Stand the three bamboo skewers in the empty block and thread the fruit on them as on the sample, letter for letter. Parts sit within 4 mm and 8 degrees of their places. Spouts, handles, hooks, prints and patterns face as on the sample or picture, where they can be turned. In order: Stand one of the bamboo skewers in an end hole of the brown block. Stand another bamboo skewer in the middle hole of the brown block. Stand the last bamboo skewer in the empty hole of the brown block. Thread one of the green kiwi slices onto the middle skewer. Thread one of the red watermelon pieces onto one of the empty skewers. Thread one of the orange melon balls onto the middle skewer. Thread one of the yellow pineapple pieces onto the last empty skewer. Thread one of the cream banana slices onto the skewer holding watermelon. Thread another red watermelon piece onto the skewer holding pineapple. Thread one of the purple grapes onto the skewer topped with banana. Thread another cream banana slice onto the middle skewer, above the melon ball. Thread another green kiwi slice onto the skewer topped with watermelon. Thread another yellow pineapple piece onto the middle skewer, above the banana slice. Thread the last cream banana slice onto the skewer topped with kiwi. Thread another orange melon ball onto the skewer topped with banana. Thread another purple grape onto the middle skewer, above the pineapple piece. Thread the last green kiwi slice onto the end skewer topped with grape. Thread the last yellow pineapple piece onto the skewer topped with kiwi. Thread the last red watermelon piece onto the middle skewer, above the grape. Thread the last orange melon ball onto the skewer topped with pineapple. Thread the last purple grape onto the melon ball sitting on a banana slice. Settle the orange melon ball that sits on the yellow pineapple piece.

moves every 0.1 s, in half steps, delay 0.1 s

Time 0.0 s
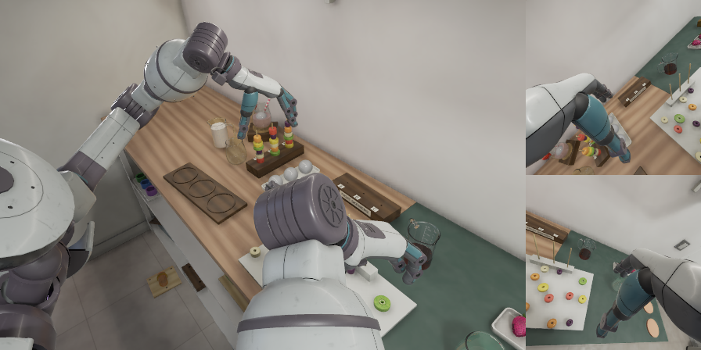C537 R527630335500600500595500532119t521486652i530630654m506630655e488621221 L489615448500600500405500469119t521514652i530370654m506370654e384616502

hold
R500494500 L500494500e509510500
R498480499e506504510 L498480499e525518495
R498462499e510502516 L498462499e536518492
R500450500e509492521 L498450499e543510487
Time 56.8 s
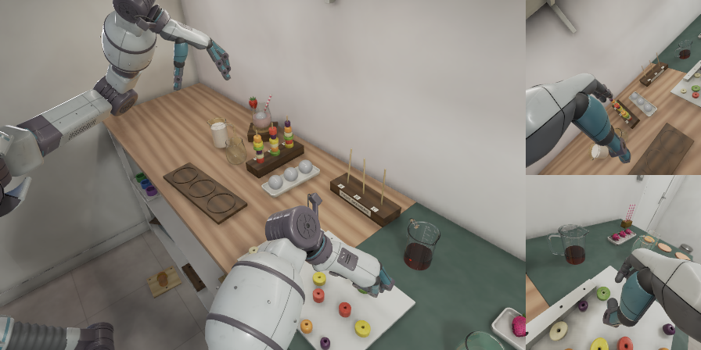C537 R534679370515596525586500449025t524527633i525590635m508554593e443646272 L444593486500600500405500469119t521514652i530370654m506370654e356616533

R522536518
R518538516
R511536510
R504530502
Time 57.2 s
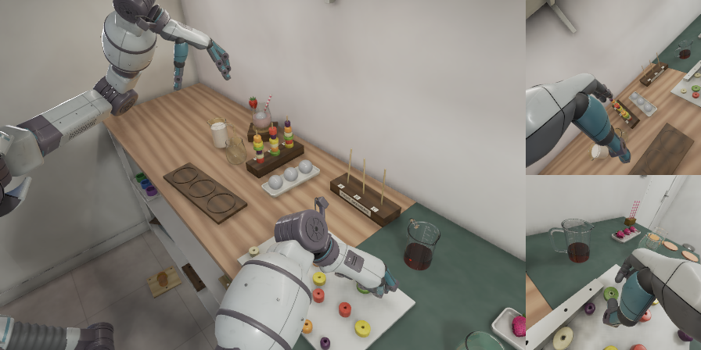C537 R539687373514596525586501449025t524527633i525590635m508554593e444649277 L445593486500600500405500469119t522514652i530370654m506370654e356616533

R501528498e493520501
R500518500
R499510502
hold
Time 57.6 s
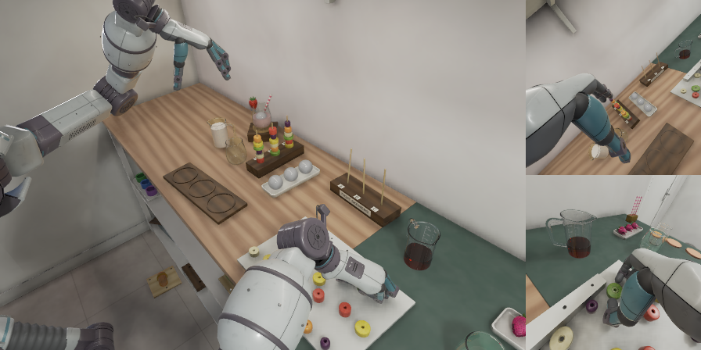C537 R539691373515596525586500449024t524527633i525589635m508554593e444651277 L445593486500600500405500469119t521514652i530370654m506370654e356616533

hold
R499504502500500500500t500502500i500498500
R499502502t500505500i500495500
hold
Ri501495500
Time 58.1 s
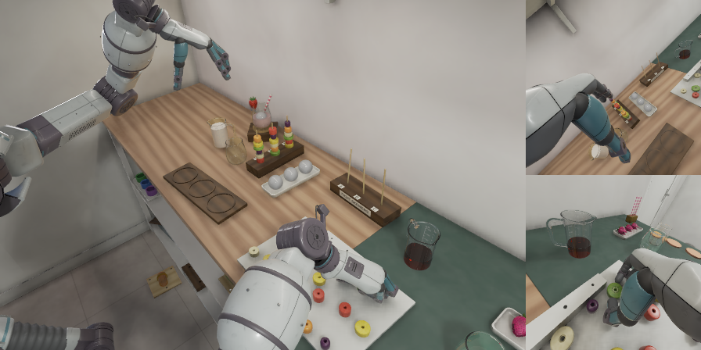C537 R539691373515596525586500449022t524529633i525588635m508554593e444652277 L445593486500600500405500469119t521514652i530370654m506370654e356616533

Rt500502500i501495500
hold
Rt500500499i500498499
Rt501505498i501495497m500500497
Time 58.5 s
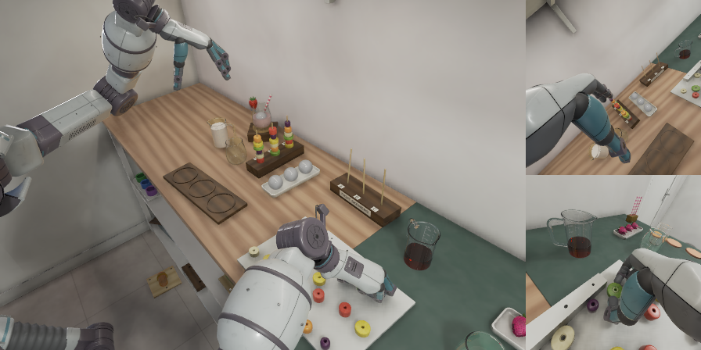C537 R539691374515596525586500449017t524531633i526583635m508554593e444652277 L445593486500600500405500469119t521514652i530370654m506370654e356616533

R500494500t501509497i501491496m500499496
R500482500t501510497i502490496
R500472500t500510497i501490497m500500496
R500472500t500506499i501493499m500500496
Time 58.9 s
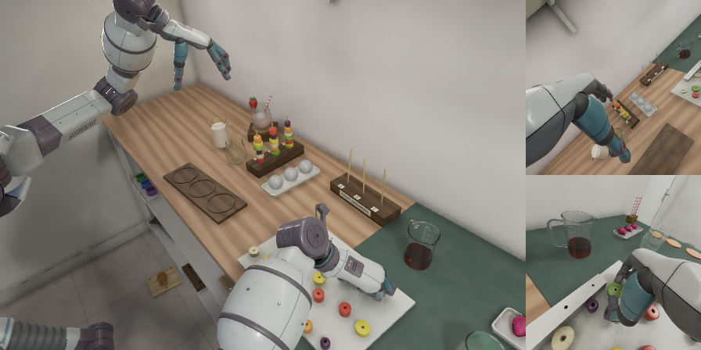C537 R539690374515596525586500449015t525533632i526582634m509554589e444651277 L445593486500600500405500469119t521514652i530370654m506370654e356616533

R500480500t500504499i500495499m500500496
Rm500500496
Rm500500496
Rt500505498i501494498m500500496
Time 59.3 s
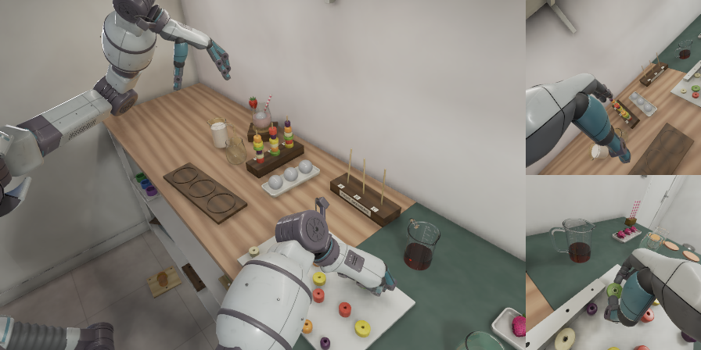C537 R539686374515596525586500449014t524533633i526581635m509554585e444649277 L445593486500600500405500469119t521514652i530370654m506370654e356616533

R502502501
R500512500m500501497
R500522500
R500526500
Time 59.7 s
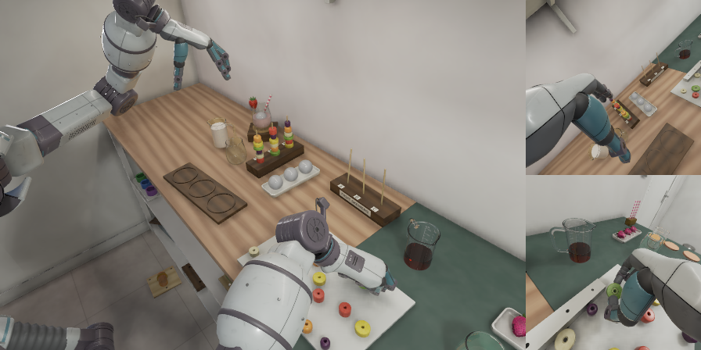C537 R539687374515596525586500449014t524533634i526581635m509554580e444650277 L445593486500600500405500469119t521514652i530370654m506370654e356616533

R500524500
R499516502
Rt500506498i501493498m500501500
R500512500t500507498i501491497
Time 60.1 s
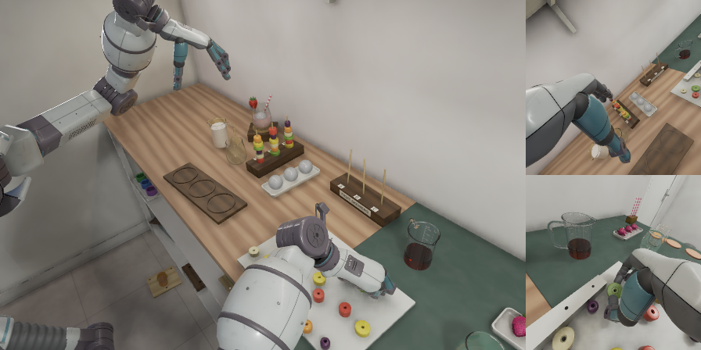C537 R539690374515596525586500449014t525534633i526582635m509555579e444651277 L444592486500600500405500469119t521514652i530370654m506370654e356616533

Rt500508498i501490497
Rt500507498i501492497
R500506500t500502499i500497499
R500502500t500499500i500501500
hold
